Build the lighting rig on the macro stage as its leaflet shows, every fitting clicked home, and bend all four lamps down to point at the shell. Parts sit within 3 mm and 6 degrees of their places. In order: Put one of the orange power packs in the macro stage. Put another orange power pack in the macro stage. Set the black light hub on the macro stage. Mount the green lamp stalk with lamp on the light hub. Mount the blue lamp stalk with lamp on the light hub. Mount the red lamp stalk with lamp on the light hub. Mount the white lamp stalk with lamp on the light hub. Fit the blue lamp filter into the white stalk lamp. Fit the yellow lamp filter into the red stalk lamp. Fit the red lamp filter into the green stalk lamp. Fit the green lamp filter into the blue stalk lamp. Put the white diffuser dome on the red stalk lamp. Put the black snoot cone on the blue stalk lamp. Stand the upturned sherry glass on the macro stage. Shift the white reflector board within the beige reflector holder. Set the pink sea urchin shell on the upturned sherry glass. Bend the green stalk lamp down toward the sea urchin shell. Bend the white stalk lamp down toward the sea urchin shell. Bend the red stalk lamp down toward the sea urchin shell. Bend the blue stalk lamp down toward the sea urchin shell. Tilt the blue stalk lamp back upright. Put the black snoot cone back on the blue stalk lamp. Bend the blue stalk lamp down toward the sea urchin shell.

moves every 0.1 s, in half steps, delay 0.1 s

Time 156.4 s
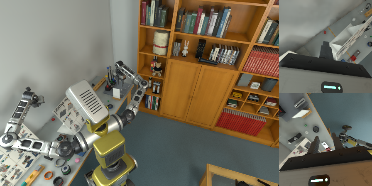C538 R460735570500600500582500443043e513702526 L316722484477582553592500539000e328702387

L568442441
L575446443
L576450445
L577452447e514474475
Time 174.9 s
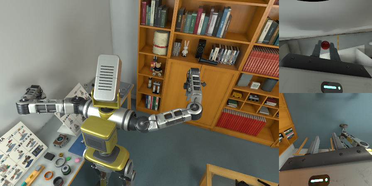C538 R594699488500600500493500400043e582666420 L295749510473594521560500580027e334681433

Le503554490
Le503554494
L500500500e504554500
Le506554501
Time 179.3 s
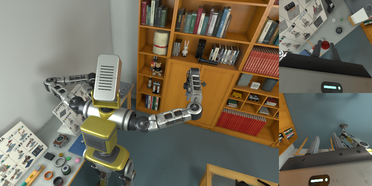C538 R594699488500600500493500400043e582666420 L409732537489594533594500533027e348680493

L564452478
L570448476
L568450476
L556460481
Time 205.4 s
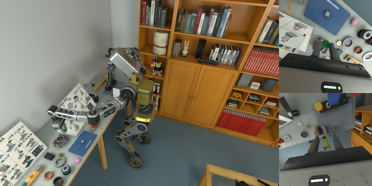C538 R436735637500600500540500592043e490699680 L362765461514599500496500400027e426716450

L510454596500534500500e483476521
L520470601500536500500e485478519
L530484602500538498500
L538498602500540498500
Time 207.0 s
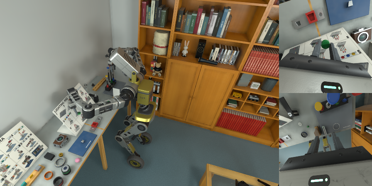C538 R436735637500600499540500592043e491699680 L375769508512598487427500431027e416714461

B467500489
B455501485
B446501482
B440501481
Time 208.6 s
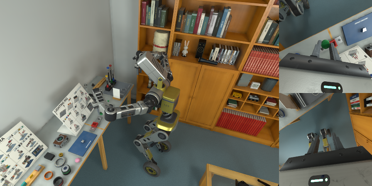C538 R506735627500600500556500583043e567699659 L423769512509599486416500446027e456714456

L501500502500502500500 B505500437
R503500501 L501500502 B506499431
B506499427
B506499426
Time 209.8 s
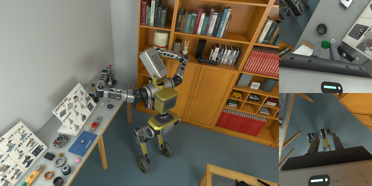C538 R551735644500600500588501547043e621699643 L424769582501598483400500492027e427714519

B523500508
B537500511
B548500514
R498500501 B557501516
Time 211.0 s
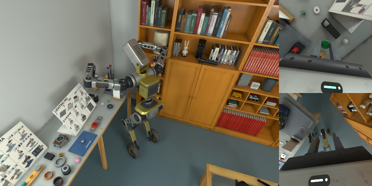C538 R502735691500600499582500557043e573699697 L383769613504598483402500479027e395714550

hold
hold
hold
hold
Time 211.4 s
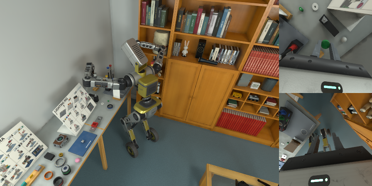C538 R499735693500600500582500558043e568699701 L381768614504599483402500478027e392714552

hold
hold
L500494500
L501470502500508500500
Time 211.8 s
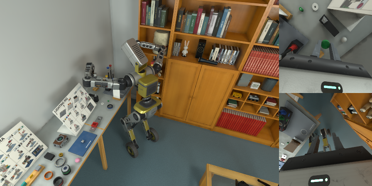C538 R499735693500600500582500558043e569699701 L381769614504598483402500478027e392714552

L508440504500514500500
L526418514500520500500
L549414525502522499500
L571432536500518500500e507456532
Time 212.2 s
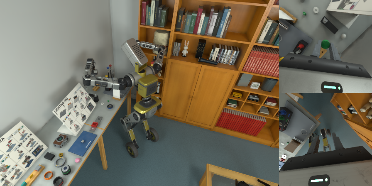C538 R499735693500600500582500558043e568699701 L385755616502599483401500490027e392710554

L587454545500512500500e509454542
L596470551500508500500e511460551
L598480551500506500500e512470560
L600482550500506500500e514474563
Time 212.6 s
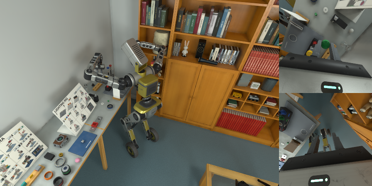C538 R499735693500600500582500558043e568699701 L403746626500599483400500498027e394702562

L601482552502508499500e519474567
L599482553501508497500
L598482551501506497500
L598480554502506499500
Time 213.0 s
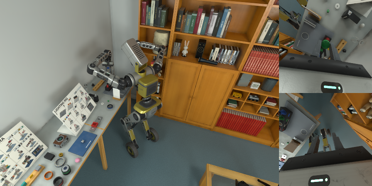C538 R499735693500600500582500558043e568699701 L425742637499599483400500504027e398696577

L592478560500508500500
L571472575500510500500
L541466588502512499500e564470575
L499462593502514499500e565468562
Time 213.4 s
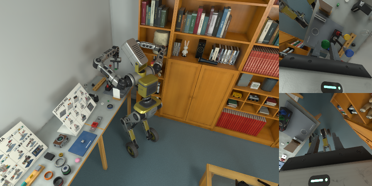C538 R499735693500600500582500558043e568699701 L442736651498599483401500510027e408691595

L464462593500514500500e562478555
L441468587501514502500e558490552
L433476580501516502500e557506555
L439512566501528502500
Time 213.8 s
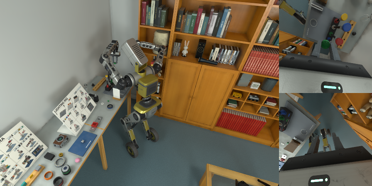C538 R499735693500600500582500558043e568699701 L435729670497599484402500520027e421687608

L450558551501540502500
L467590530499544503500
L482600510499544503500
L491590501498530501500
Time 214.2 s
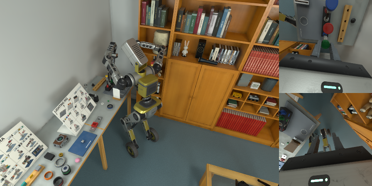C538 R499735693500600500582500558043e568699701 L427742680492598485411500546027e426694617

L497568499500514500500
L497540499
L499514498
hold
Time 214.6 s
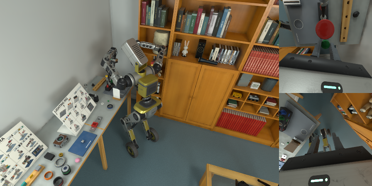C538 R499735693500600500582500558043e568699701 L426754680490598485417500555027e422700616

hold
L502508499
L503516501
L502520499
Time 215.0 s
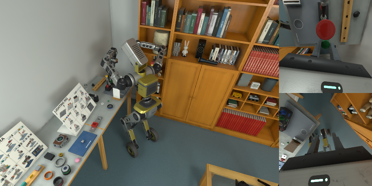C538 R499735693500600500582500558043e568699701 L426755679490598486417500555027e422700616

L500518500
L500510500
L500504500
hold
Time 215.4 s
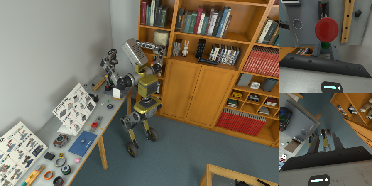C538 R499735693500600500582500558043e568699701 L427758679490598486417500555027e421702616

hold
L500508500
L500514500
L500520500
L500524500
L500524500
hold
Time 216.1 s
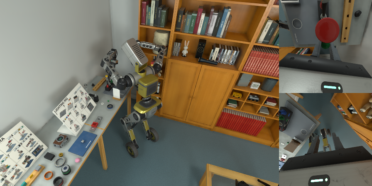C538 R499735692500600500582500558043e568699701 L426758679490598486417499555028e421702616

hold
L500516500
L500510500
L500502500
L500498500
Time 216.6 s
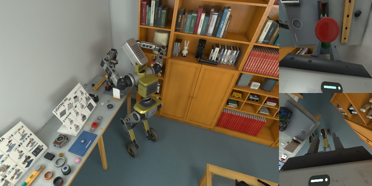C538 R499735693500600500582500558043e568699701 L426758679490598486417499555027e421702616

L500496500
hold
hold
L502496499500500500525
hold
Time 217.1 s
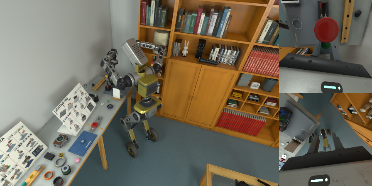C538 R499735693500600499582500558043e568699701 L426758680490598486417500555027e421702616

hold
hold
L500488500
L500466500
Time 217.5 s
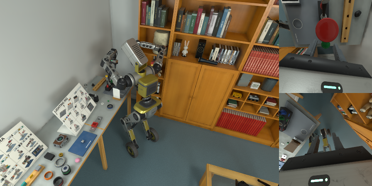C538 R499735693500600500582500558043e568699701 L427757679490598486417500555052e421702616

L500440500
L500418500
L495404493500502500500
L485400479498504501500
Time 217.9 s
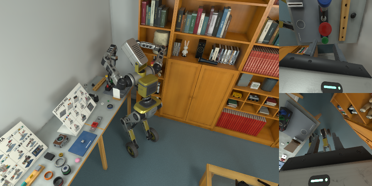C538 R499735693500600500582500558043e568699701 L426743679490599486417500555052e423697616

L467418455497504502500e490452461
L449450429497508502500e461450432
L436478410497510502500e441462414
L433492406497510502500e444470408
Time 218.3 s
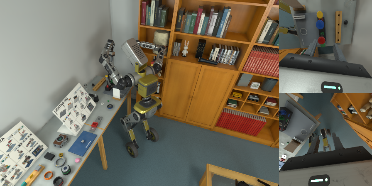C538 R499735693500600499582501558043e568699701 L418728668488598485420499559052e421687608

L431496409496510505500e455474410
L427496412496508505500e460484413
L424494414495508503500e462496420
L419496417495508503500e465506424
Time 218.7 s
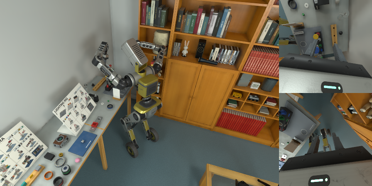C538 R499735693500600499582501558043e568699701 L403727648484597484424498565052e410681588

L417496421495508503500e470510428
L412496425497508502500e475512435
L408496430497508502500
L408496433495508503500
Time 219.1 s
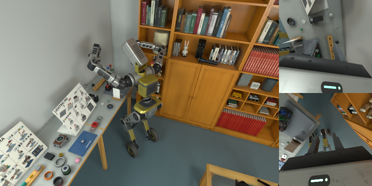C538 R499735693500600499582501558043e568699701 L385726632481597483428498570052e403683572

L406496434495508503500
L406500434497506502500
L408514437498506504500
L412532439496508505500
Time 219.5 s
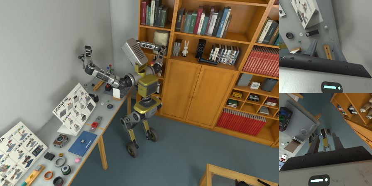C538 R499735693500600499582501558043e568699701 L364726618478596481432499573052e400687562

L425556447495508503500
L441580460497506502500
L460598474498504504500
L481608486499504503500
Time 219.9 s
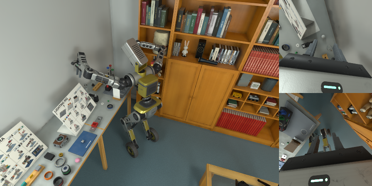C538 R499735693500600499582501558043e568699701 L350740607475595480436500577052e396695555

L494612495498504501500
L497614499
L498614501498502501500e491534504
L500614500
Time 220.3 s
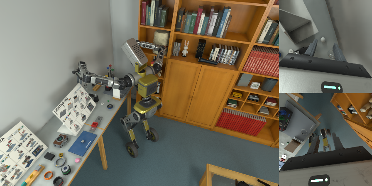C538 R499735693500600500582501558043e568699701 L348764606474594479438500578052e394704553

L501612502501502502500e490546507
L500608500501502502500e491548508
L500594500500502500500e494542512
L500572500500502500500e496528512
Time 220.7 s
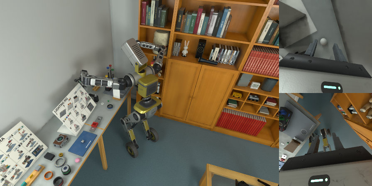C538 R499735693500600500582500558043e568699701 L348788606473594479439500579052e392713555

L500546500
L500520500
hold
hold
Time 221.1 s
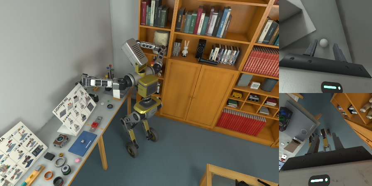C538 R499735693500600500582500558043e568699701 L348796606473594479439500579052e391717557

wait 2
L502518499
L502538496
L501548497
L500546500
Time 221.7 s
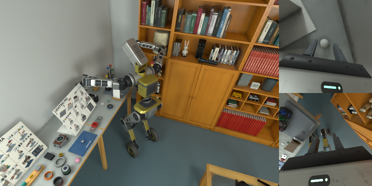C538 R499735693500600500582500558043e568699701 L348800606473594479439500579052e391719557

L500538500
L502528499
L500514500
L500504500
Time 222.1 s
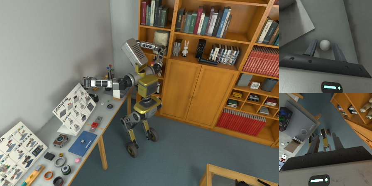C538 R499735693500600500582500558043e568699701 L348808606473594479439500579052e391722560

hold
hold
L500500500498500501460
L500500500498500501460
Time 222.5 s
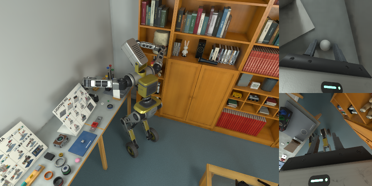C538 R499735693500600500582500558043e568699701 L348808606473594479439500579052e391722560

L500500500500500500462
hold
L500496500500502500500
L500474500499506498500
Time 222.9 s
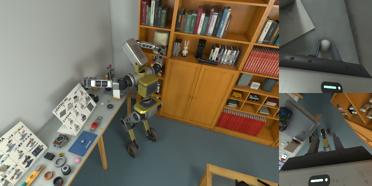C538 R499735693500600500582500558043e568699701 L348808606473594479439500579034e391722560

L501448502499512496500
L501420504502526492500
L502402503502542489500
L506392505501550487500
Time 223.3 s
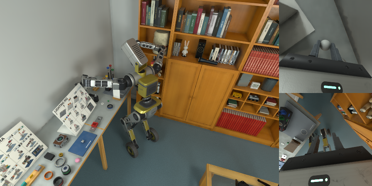C538 R499735693500600499582500558043e568699701 L348795606474595484452502587034e391718555

L511394509499554488500
L526406516499556488500e510468472
L541418525502558489500e509472477
L558434535503560491500e508476483
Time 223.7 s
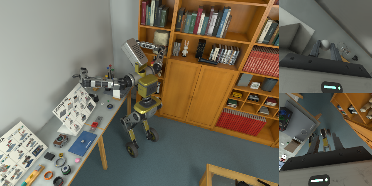C538 R499735693500600499582500558043e568699701 L353774609477597494491504599034e393711547

L570448542503560493500e505486489
L580460549504558495500e503488498
L587468552505558497500
L591468554506558498500
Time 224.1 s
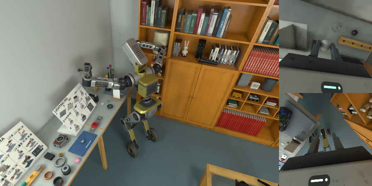C538 R499735693500600499582500558043e568699701 L368763618482598506534500594034e394708544

L592470553506558498500
L592468553506560501500
L591468554508560504500
L589468553509558506500e503476525
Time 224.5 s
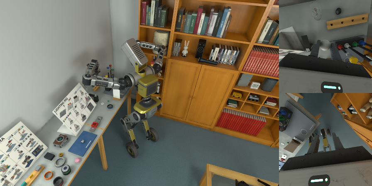C538 R499735693500600500582500558043e568699701 L388756630486598517571497570034e394705547

L589468553509558506500
L591468554510558508500
L586474550510554508500
L564498536507540507500
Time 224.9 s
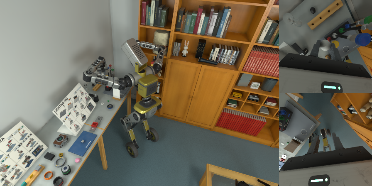C538 R499735693500600500582500558043e568699701 L407750641491595529594499534034e394701554

L536520521505524504500
L516520509
L504508502
hold
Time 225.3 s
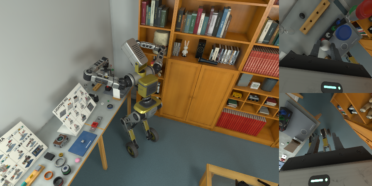C538 R499735693500600500582500558043e568699701 L414752645493594533598500519034e394701559

hold
L499506498
L499512498
L500514500
L500514500
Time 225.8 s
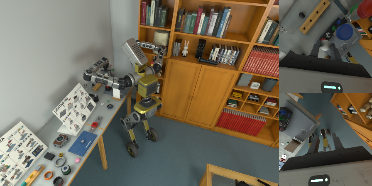C538 R499735693500600500582500558043e568699701 L414753645493594533598500519034e394701558

L500514500
L500512500
L500508500
hold
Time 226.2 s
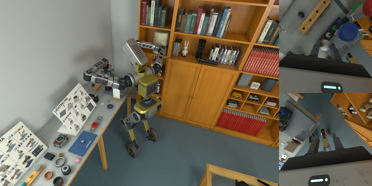C538 R499735693500600500582500558043e568699701 L414756645493594533598500519034e394702559

hold
L499516498e500498500
L499526498
L499526498
hold
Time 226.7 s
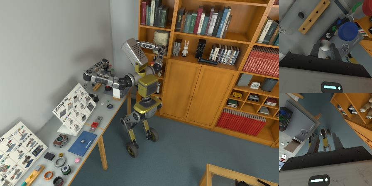C538 R499735693500600500582501558043e568699701 L414756645493593535598501519034e394702558

hold
hold
L499518498
L499510498
L499504498
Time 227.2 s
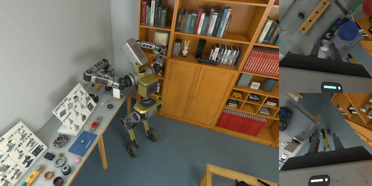C538 R499735693500600500582501558043e569699701 L414756645493594535598500519034e394702558

L499498498
hold
hold
L500498500500500500518
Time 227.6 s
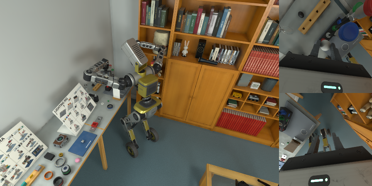C538 R499735693500600499582500558043e569699701 L414756645494594533598500519034e394702559

hold
hold
L500498500
L500496500
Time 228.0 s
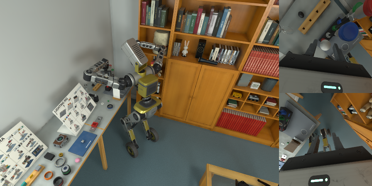C538 R499735693500600500582500558043e568699701 L414756645494594533598500519052e394702558

L500476500
L497460502500498500500
L470466513496488498500
L440486526494474495500
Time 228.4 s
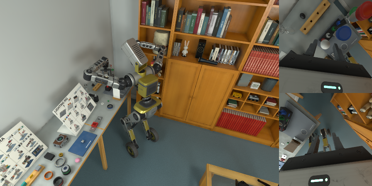C538 R499735693500600500582500558043e568699701 L413750645493594533598500521052e394700558

L418508537492462491500e503496539
L409526543492456491500e503502551
L402534545493454493500e504508558
L401536546494454495500
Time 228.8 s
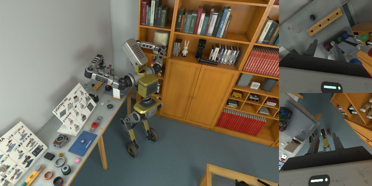C538 R499735693500600500582500558043e568699701 L396753654491596525588496547052e395700566

L402536545492454496500
L405540546493456497500
L410548545494456499500
L418562539494458499500
